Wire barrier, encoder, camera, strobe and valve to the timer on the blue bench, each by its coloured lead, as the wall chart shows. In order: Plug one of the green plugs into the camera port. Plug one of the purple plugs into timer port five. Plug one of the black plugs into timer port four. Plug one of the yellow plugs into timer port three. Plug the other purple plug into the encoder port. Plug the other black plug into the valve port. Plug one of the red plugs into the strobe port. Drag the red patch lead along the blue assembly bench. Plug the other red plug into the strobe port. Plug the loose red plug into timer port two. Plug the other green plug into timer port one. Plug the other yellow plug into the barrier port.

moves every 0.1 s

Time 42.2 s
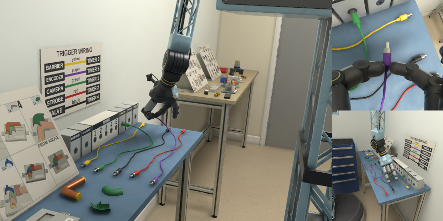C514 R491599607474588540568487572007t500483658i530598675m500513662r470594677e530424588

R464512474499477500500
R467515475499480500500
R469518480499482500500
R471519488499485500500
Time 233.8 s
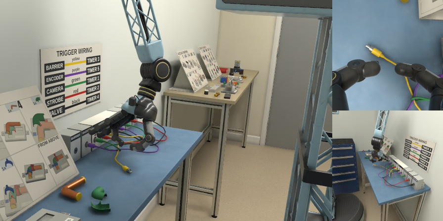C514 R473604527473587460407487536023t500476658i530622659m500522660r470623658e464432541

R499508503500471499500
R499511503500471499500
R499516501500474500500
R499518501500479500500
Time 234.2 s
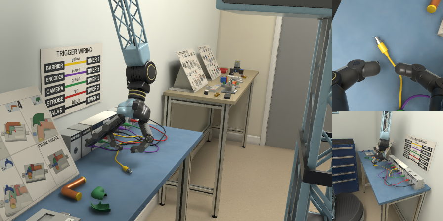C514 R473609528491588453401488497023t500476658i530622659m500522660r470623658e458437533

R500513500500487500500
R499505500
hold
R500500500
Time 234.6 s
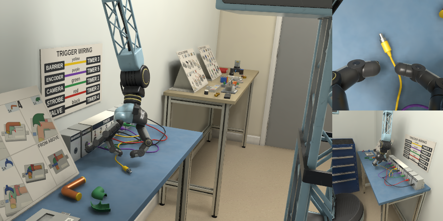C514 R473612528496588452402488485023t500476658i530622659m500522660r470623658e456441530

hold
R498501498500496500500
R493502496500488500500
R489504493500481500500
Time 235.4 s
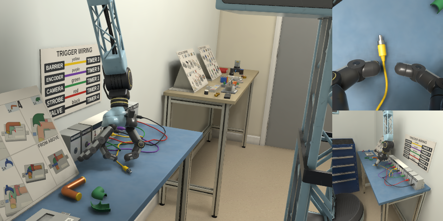C514 R469615524511587453410488457023t500476658i530622659m500522660r470623658e450445518

R507510491
R506511492
R505510493
R504508495
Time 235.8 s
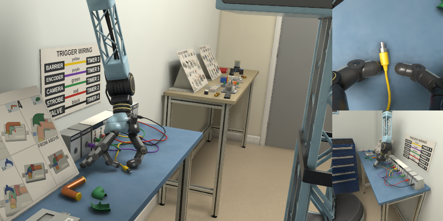C514 R472619521511587453410488458023t500476658i530622659m500522660r470623658e450448518

R502506497
hold
hold
R499502499500500501500
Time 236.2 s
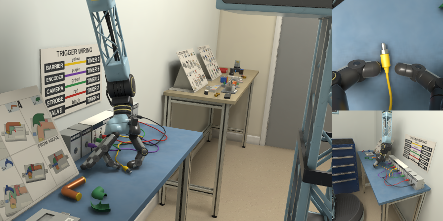C514 R472620520511588453410489458022t500477657i530622659m500522660r470623658e450449518

hold
Rt500499502
Rt500500502i500503497m500498500
Rt500503501m500495500
Rt500504501m500495500
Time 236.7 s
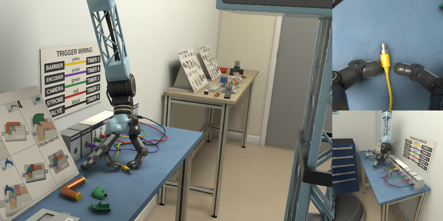C514 R472620520510588453410488458018t500478657i530621660m500519660r470623658e450449518

Ri500503497m500495500
Rt500503501m500495500
R499502499t500502501m500495500
Rt500502501m500495500
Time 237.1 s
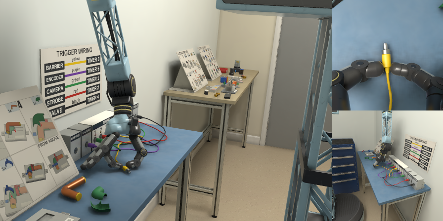C514 R472620520510588453410488458009t500482657i530621661m500514661r470623658e450449518

Rt500498501m500499499
Rt500500499i500502498m500497498r500499500
Rt500501499i500497502m500496497r500495504
Rt500502500i500495504m500495498r500493506
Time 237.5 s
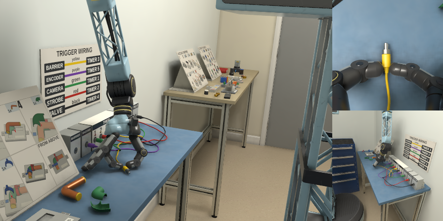C514 R472620520510588453410488458008t500481656i530616664m500513659r470617663e450449518

R500498500i500495504r500495504
R500495500i500498502r500496503
R500491500t500503499i500499501r500496503
R500489500t500503499m500498499
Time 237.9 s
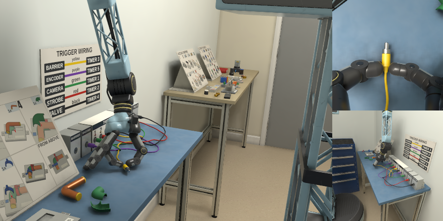C514 R472617520510588453410488458008t500481657i530612667m500512660r470613667e450447518

R500486500t500502499i500502498r500500499
R500484500i500503497r500502498
R500488500i500505496m500498499r500502498
Rr500497502
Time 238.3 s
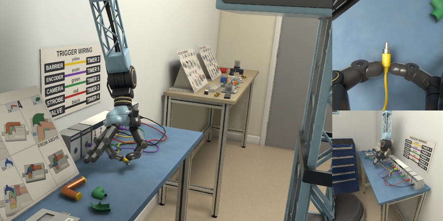C514 R472613520510588453410488458008t500481657i530610669m500512660r470614666e450442517

hold
hold
R498488499500510500500t500504498i500505496m500495498r500499500e506486512
R497477498500521500500t500507496i500503497m500490495r500498501
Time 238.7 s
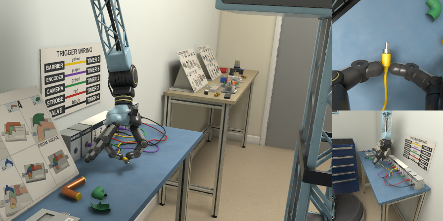C514 R471610520506588452407488466008t500482657i530612668m500512660r470609669e451441518

R498477499500528500500t500510495i500501499m500485492r500494503
R500486499500530501500i500499501r500492505
R498493498500530501500t500512493i500499500m500482489r500492505
R497495500500530501500t500514492m500479487r500492504
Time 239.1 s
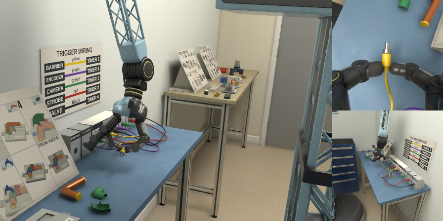C514 R470604519486588455401487506007t500482658i530607671m500512660r470601673e457431530

R496497500500529501500t500515491m500477485r500494503
R495498501500530501500t500517489i500502498m500474482r500495502
R494499500501530500500t500518487m500471479
R493500500501530500500
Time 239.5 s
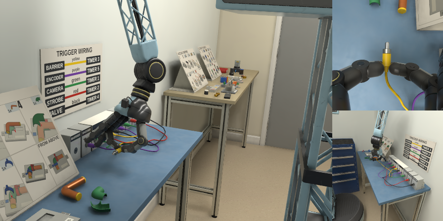C514 R467604520469588465412487546007t500482658i530602674m500512661r470596676e463430538

R493500500501529501500t500520487m500470479
R493501500501529501500e500505501
R493501501501530501500e497506497
R491501501501530501500e495506494
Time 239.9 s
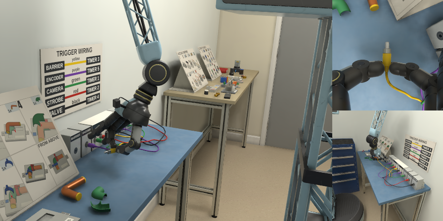C514 R464604521457588481438486577007t500483658i530602674m500513661r470595676e463431540

R491501502501530500500e494505492
R491502501501529500500
R489503502501530500500
R487503501501530500500
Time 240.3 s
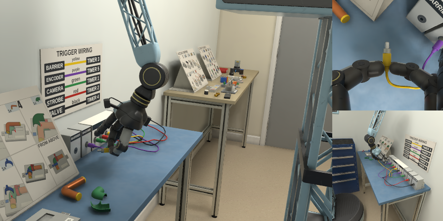C514 R460605522454589501475486596007t500483658i530602674m500513662r470595676e461432537

R485503502501530500500
R483504503501529500500
R479507506502529500500
R475509507502528500500e485503475
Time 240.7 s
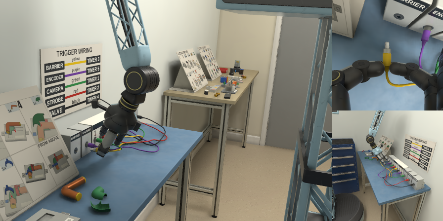C514 R453607525458589520515485598007t500483658i530602674m500513662r470595676e458434532

R474512507501524500500e486505476
R476514507501519500500e489509481
R484510504
R493504501500504500500t500520487i500506496m500468476
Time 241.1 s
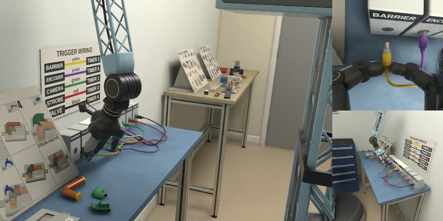C514 R445611527464589529536485592007t500483658i530602674m500513662r470595676e454436525

hold
Rt500517490i500505497m500472481r500497501
Rt500514492i500504498m500476485r500495502
Ri500507495m500477485r500513493
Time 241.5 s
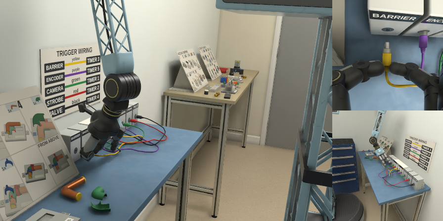C514 R445611527464589529537485592006t500483659i530605672m500512662r470593677e454436525

Ri500507495r500518490
Ri500510493r500518490
Ri500513490r500517489
Ri500512490r500513491
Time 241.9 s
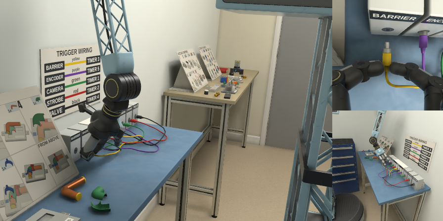C514 R445611527464589529537485592006t500483659i530617664m500512662r470616664e454436525

Ri500511491r500511491
Ri500508493r500508493
hold
hold
hold
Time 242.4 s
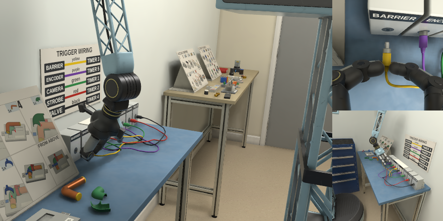C514 R445611527464589529537485592006t500483659i530626655m500512662r470626655e454436525

R495499503499499497500
R490498505499498495500
R488498506499498496500
R491499503
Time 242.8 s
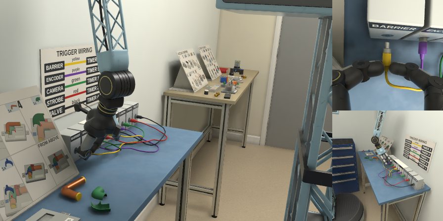C514 R442611528467590528534484593006t500483659i530627655m500512662r470626655e454434523

R493499503
R493499503
R494500502501500502500
R495501501502499505500
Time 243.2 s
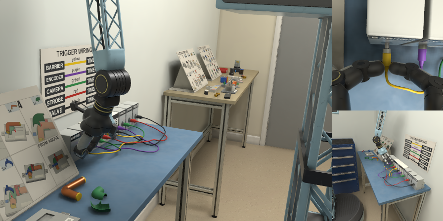C514 R440611529467590528534484593006t500483659i530627655m500512662r470626655e454433523

R497502501504498512500
R497502501507497518500
R497502501508496522500
R496501501508496522500e505545510
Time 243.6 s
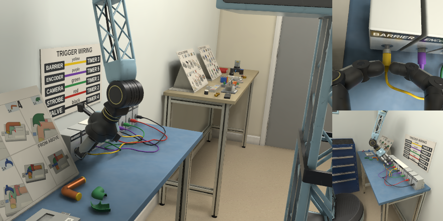C514 R439611530448579533534484593006t500483659i530627655m500512662r470626655e455444529

R494500502505498516500e503531505
R491500502
R489499504
R488499505
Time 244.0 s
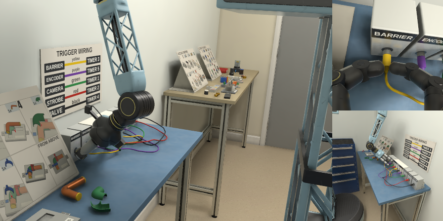C514 R437611530438570535534485593007t500483659i530627655m500512662r470627655e456452530

R491500504
hold
hold
R496502502t500500499i500498502m500503498r500498502
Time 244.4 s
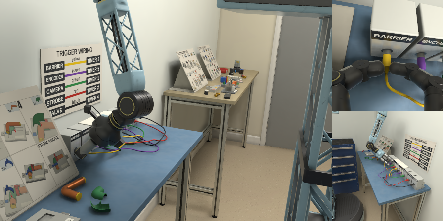C514 R437611530438570535534485593007t500483659i530627655m500513661r470627655e456451530

R500503500t500496499m500507498r500497503
R502502499t500492499m500512498
R504499499t500491500m500511499r500497503
R506491498503500499500t500495500m500504500
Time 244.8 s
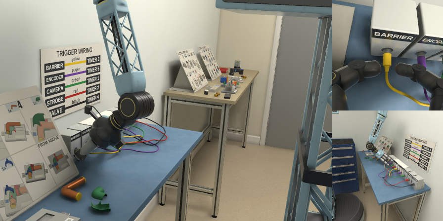C514 R438611530437570535534484593025t500476658i530625657m500523659r470625657e456452530

R509483497505500498500t500499500m500500501r500498502
R512477494m500498501r500499500
R517474494501500499500r500501499
R522476491499499498500
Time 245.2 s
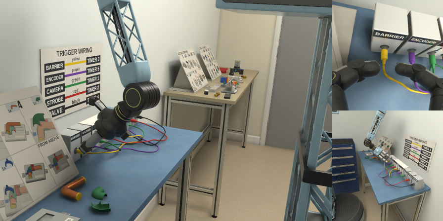C514 R444602528439570538534480592023t500476657i530625657m500522660r470621660e455446528

R526480488498499497500r500505496
R528485483496499496500e500483500
R527488483495498495500r500502498
R518493489
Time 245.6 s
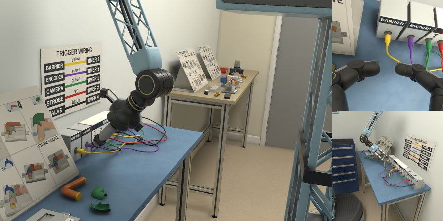C514 R455596521442575532530483594023t500476658i530625657m500522660r470625657e455439528

hold
hold
R499500500
hold
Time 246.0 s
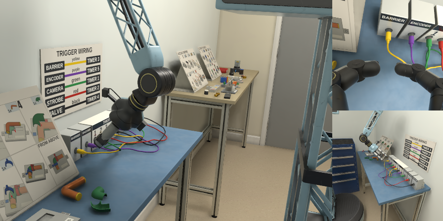C514 R455596521442575532530483594023t500476658i530625657m500522660r470625657e456439528

R502499494500499499500t500496500m500504500
R504497484500497497500t500493500m500507500
R506496476500496496500t500490501m500510500
R506496473500495495500t500489503m500511503
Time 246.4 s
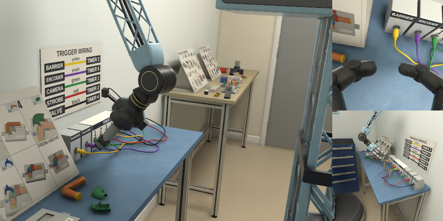C514 R457595514444577530525482595038t500468658i530625657m500530660r470625657e454437525

R505498475500495495500t500488508m500512508
R503499476499495496500t500488512m500512513
R502501476499496496500t500488515m500510514
R500502478500496496500t500488511m500510510
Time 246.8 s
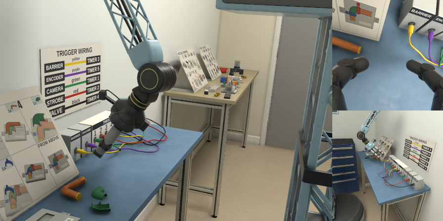C514 R458594504447581526518481596069t500453672i530625657m500545675r470625657e451436518

R498504480500496496500t500489506m500510505
R497506482500496496500t500489502m500511502
R496506483500496497500t500490500m500510500
R496505485500497497500e494500482
